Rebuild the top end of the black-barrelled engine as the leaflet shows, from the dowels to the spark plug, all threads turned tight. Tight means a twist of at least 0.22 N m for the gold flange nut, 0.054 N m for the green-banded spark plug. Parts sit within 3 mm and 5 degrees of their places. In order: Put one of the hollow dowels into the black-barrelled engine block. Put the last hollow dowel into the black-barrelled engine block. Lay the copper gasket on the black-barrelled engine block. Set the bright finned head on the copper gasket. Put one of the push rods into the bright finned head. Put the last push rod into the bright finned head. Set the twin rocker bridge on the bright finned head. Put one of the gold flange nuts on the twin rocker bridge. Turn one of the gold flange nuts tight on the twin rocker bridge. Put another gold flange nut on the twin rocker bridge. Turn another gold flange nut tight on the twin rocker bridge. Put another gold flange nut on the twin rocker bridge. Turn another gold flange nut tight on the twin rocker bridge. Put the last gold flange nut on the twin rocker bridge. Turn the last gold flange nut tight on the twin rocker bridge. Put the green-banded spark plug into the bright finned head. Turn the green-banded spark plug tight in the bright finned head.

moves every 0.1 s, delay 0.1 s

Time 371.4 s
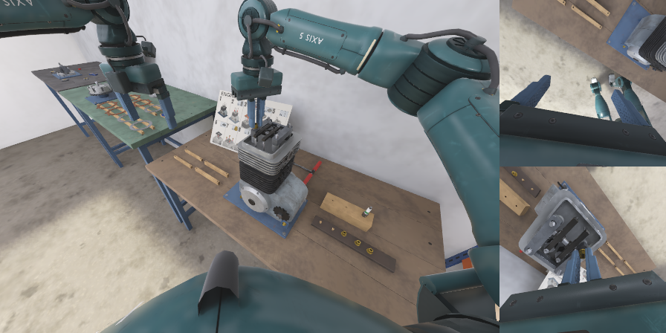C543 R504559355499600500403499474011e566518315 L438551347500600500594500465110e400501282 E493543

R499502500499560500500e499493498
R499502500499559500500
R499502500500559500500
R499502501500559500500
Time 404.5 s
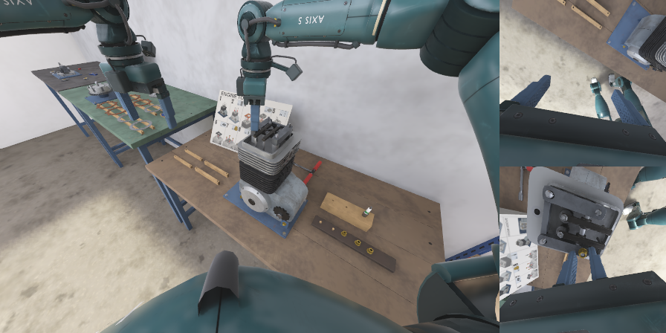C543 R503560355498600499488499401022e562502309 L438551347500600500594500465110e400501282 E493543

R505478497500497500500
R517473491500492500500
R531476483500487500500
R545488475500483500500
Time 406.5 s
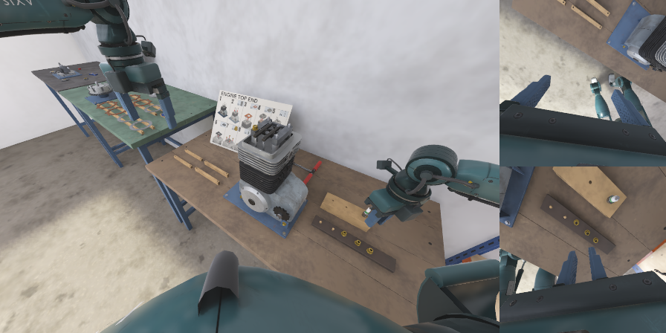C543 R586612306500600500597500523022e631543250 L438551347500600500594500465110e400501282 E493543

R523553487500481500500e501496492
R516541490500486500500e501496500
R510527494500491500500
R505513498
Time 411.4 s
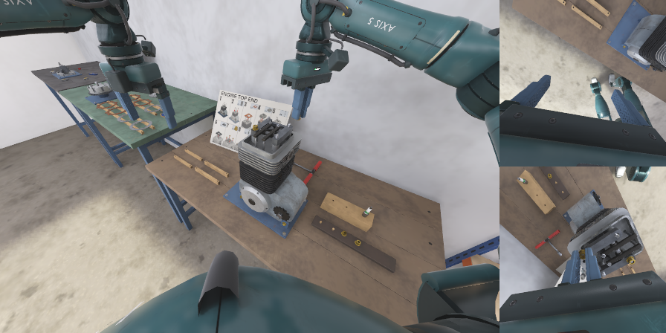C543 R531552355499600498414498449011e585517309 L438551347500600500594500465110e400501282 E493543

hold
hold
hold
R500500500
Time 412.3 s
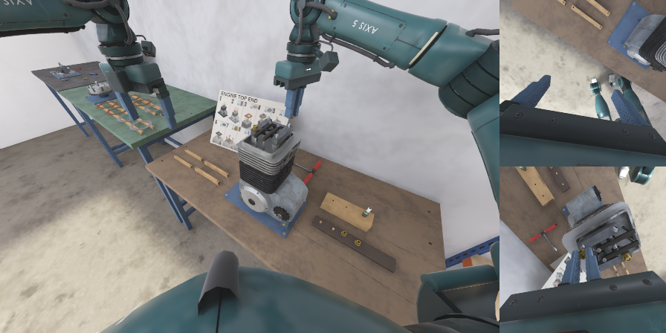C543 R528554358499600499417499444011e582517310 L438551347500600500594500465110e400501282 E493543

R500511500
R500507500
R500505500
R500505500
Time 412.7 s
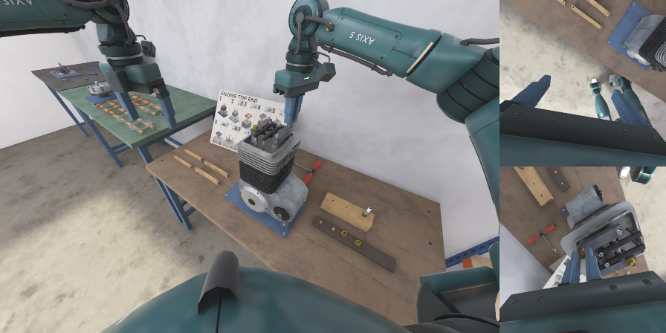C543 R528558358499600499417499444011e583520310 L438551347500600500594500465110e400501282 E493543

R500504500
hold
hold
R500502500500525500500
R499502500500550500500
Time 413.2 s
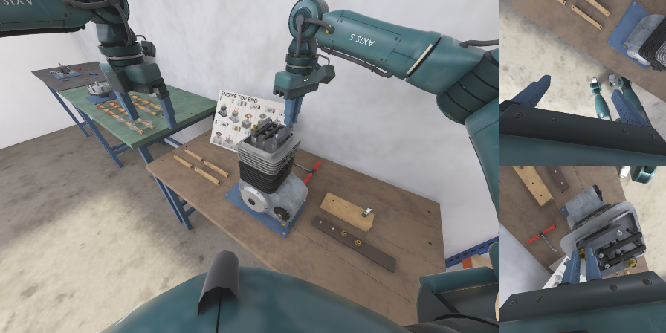C543 R528559358499600499415499448011e584520310 L438551347500600500594500465110e400501282 E493543

R499501500500558500500e500494498
R499501500500559500500
R499501501500559500500
R499501501500559500500
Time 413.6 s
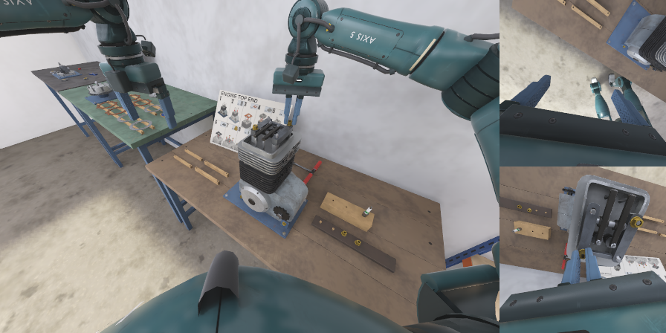C543 R528558358499600499405499532011e584518310 L438551347500600500594500465110e400501282 E493543

R499501501500559500500e500494498
R499501501500559500500
R499502501500558500500
R500502501500559500500
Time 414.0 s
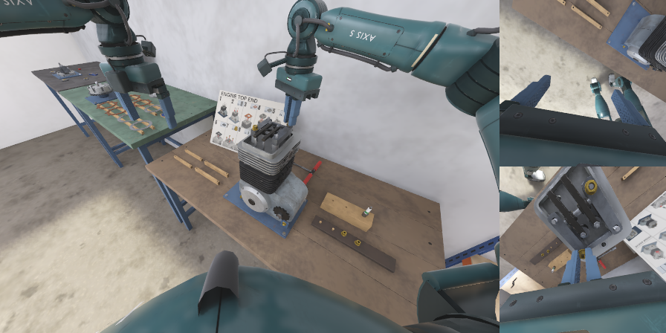C543 R528559358499600499467500594011e583516309 L438551347500600500594500465110e400501282 E493543

R500502501500559500500e499493498
R500502501500558500500
R500502501500558500500
R500502501500559500500
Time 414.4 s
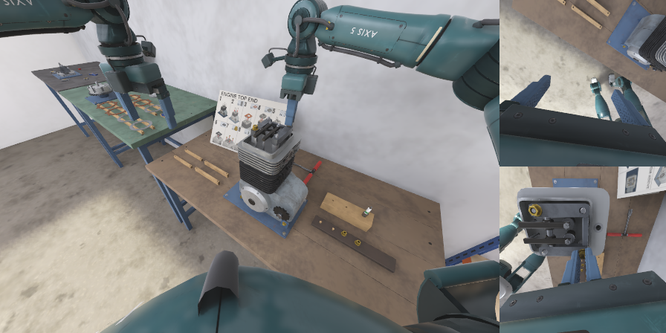C543 R528559358499600499552501585011e583513308 L438551347500600500594500465110e400501282 E493543

R500502501500560500500e498492498
R500502500500560499500
R500502500500559499500
R500502500499559500500
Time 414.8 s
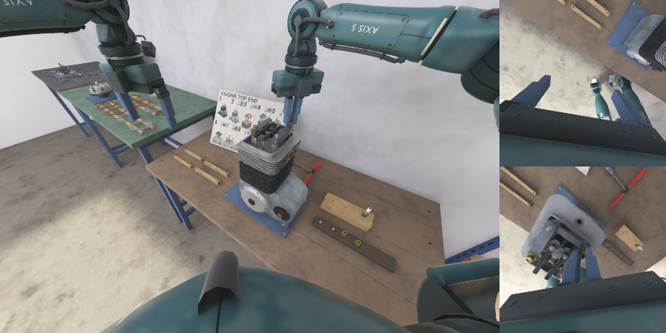C543 R528559358499600500599501512011e582510307 L438551347500600500594500465110e400501282 E493543

R500502500499559500500e497491497
R500502500500559499500
R500502499500559499500
R500502499500559499500
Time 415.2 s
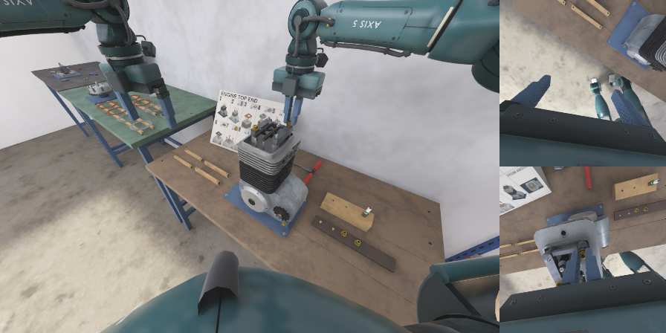C543 R528559358499600500572501430011e582507306 L438551347500600500594500465110e400501282 E493543

R500502499500559500500
R500502499500555500500
R500502499499534500500
R500502499499512500500
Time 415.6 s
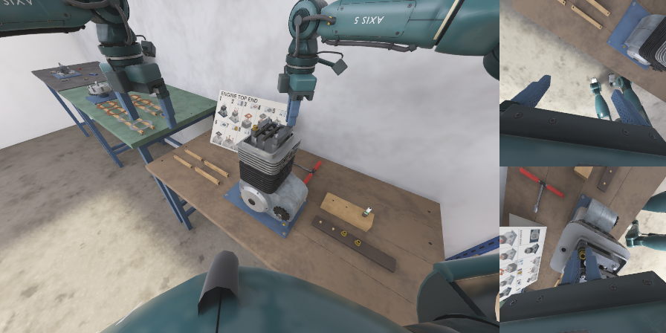C543 R528559358498600500497500400011e581504305 L438551347500600500594500465110e400501282 E493543

hold
hold
R500500500500500500500
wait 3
R500500500500500500510
hold
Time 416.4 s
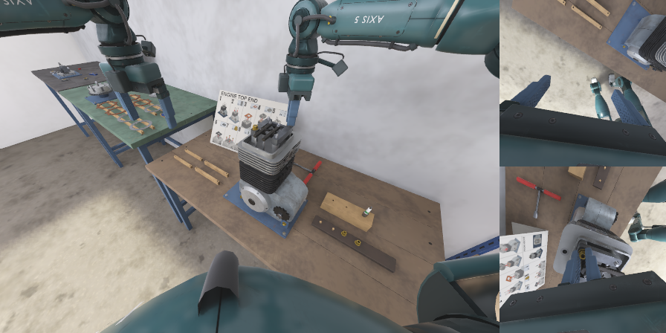C543 R528559358498600500493500400011e581503304 L438551347500600500594500465110e400501282 E493543

hold
hold
R500500500500490500500
R499500501499467500500
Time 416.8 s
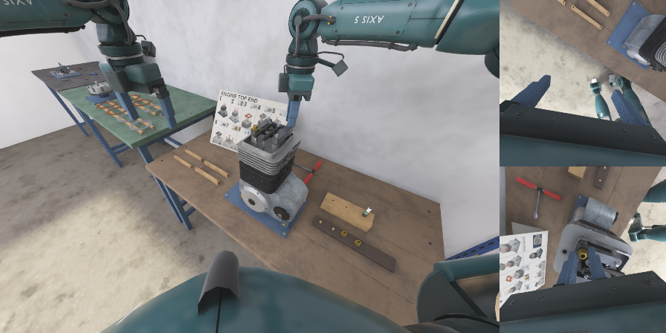C543 R528559358498600500492500400021e581503304 L438551347500600500594500465110e400501282 E493543

R499499501499449500500
R499500500500443500500
R500500500501442501500
R500500500500441501500
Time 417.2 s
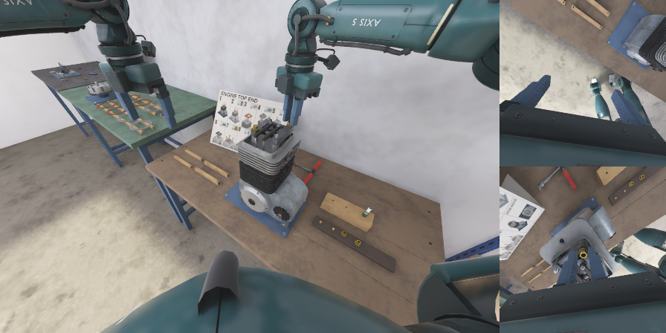C543 R528558358499600499556500417021e581506306 L438551347500600500594500465110e400501282 E493543

R499500500500441500500e501505502
R499500500500441500500
R500500499500441500500
R501501500500442501500
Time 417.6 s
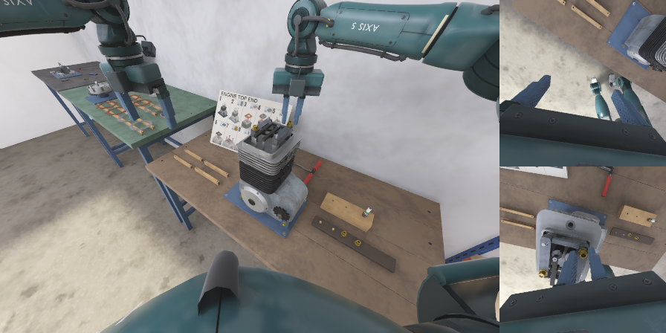C543 R528559358499600499600501492021e582510307 L438551347500600500594500465110e400501282 E493543

R500500500500442501500
R500500500500441500500
R500500499500441500500e501504501
R500500500500441500500
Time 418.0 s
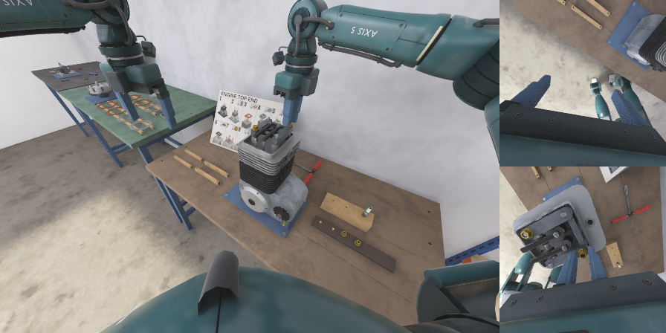C543 R528559358499600499569502573021e583514308 L438551347500600500594500465110e400501282 E493543

R500500500500441501500
R500501500500442501500
R501501500500442500500
R500500500500441500500e500504501
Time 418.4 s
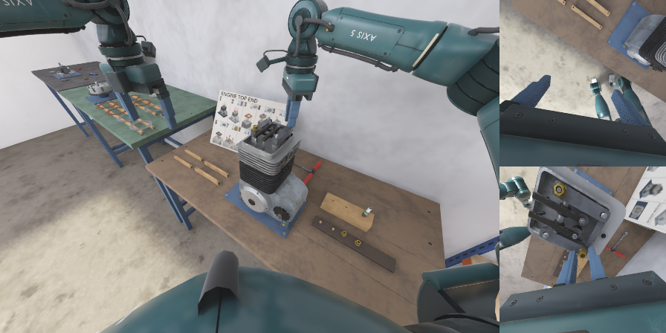C543 R528559358499600499486501599021e584516309 L438551347500600500594500465110e400501282 E493543

R500500500500442500500
R500500500500441500500
R500500500500441500500
R500500501500441500500e500501500
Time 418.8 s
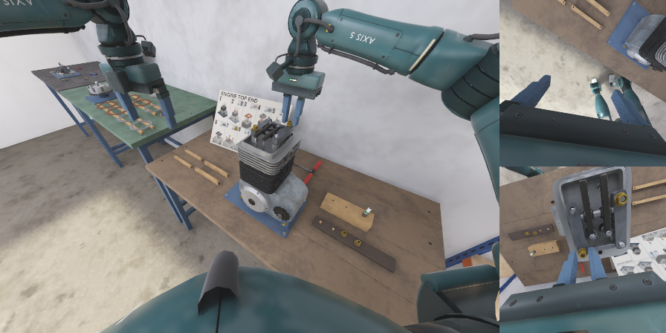C543 R528559358499600499414499551021e584518310 L438551347500600500594500465110e400501282 E493543

R500500501500441501500
R500499500500441501500
R500500500500451500487
R500500500500473499500
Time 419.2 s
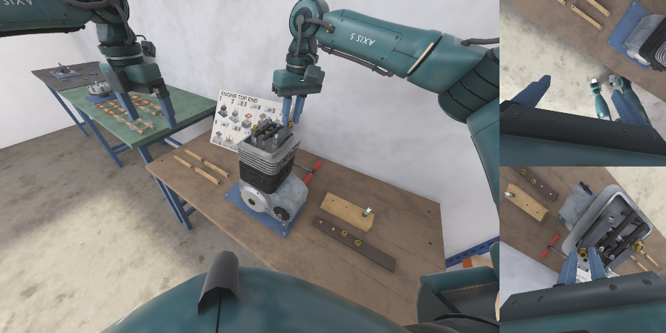C543 R528559358498600499406498465021e584520310 L438551347500600500594500465110e400501282 E493543

hold
R500500500500499500500
R500501500500510500500
R500501500500533500496
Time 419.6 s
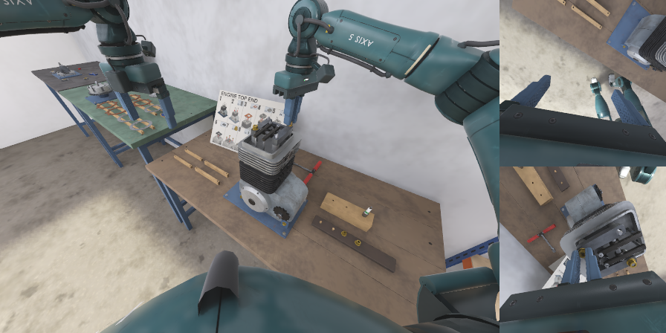C543 R528559358499600499417498444011e583520310 L438551347500600500594500465110e400501282 E493543

R501501500500551500500
R501501500500557500500
R500501500500558500500e500493498
R500501500500559500500
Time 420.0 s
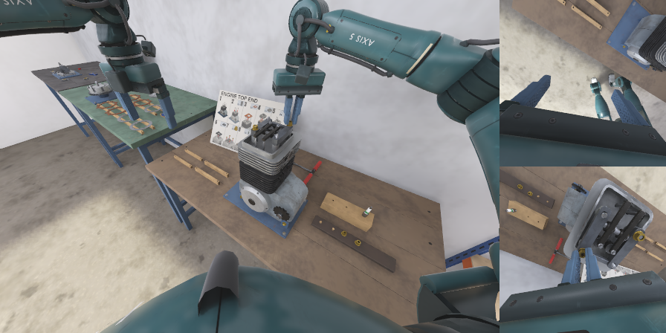C543 R528559358499600499400499506011e584520310 L438551347500600500594500465110e400501282 E493543

R500501500500559500500
R500500500499558500500
R500500500500559500500
R500500500500559499500e499492498
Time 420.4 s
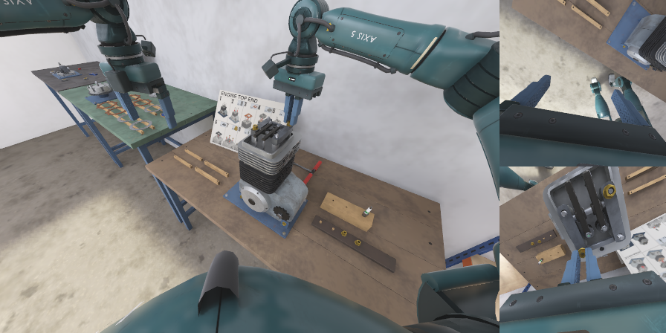C543 R528558358498600499443500582011e584517309 L438551347500600500594500465110e400501282 E493543

R499500500500559500500
R499500500500559500500
R499500500500558500500
R499500500500559500500e498492498
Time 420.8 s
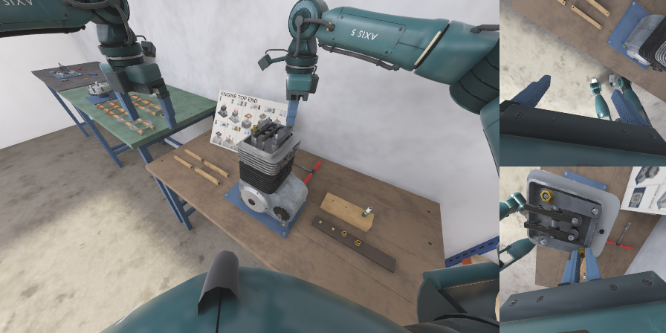C543 R528559358499600499528501596011e583515309 L438551347500600500594500465110e400501282 E493543

R499500500500560500500
R499500500500559499500
R499500501500558499500
R499500501500558500500
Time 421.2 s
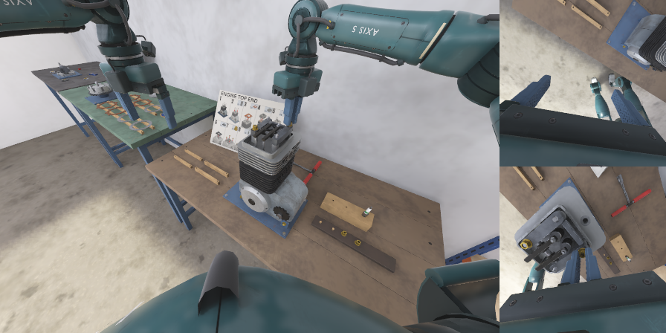C543 R528559358499600499593501538011e583512308 L438551347500600500594500465110e400501282 E493543

R499501501500560500500e498491497
R500501501500559500500
R500501501500559499500
R500501501500559499500
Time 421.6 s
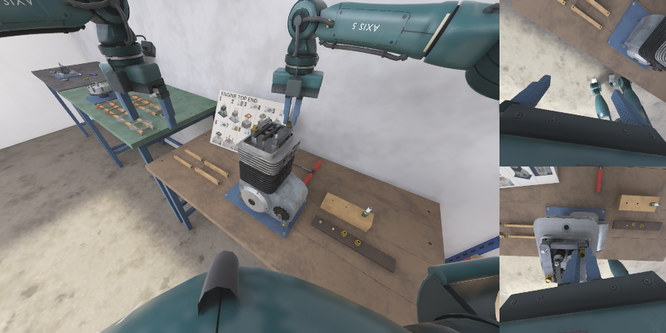C543 R528559358498600499588501452011e582508307 L438551347500600500594500465110e400501282 E493543

R500501501500559499500
R500501501500559499500e496490496
R500501501500549499510
R500501501500527500500
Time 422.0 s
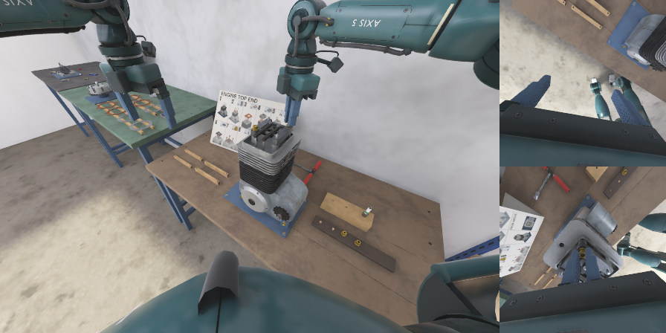C543 R528559358499600499517499401011e581505305 L438551347500600500594500465110e400501282 E493543

hold
hold
R501499500500490499500
R500500500500467500500
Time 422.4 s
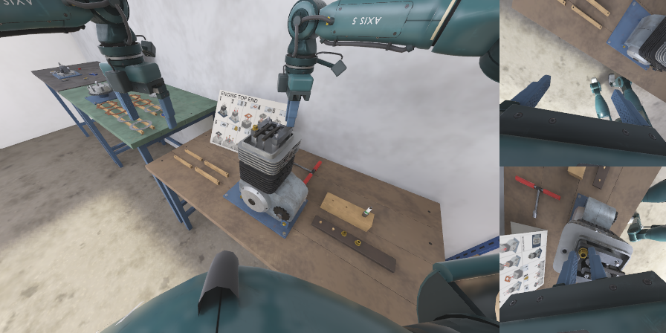C543 R528559358498600499493499400021e581504305 L438551347500600500594500465110e400501282 E493543

R499500500500449501500
R500500500500443501500
R500500500501442500500
R500500500501441500500e502505502
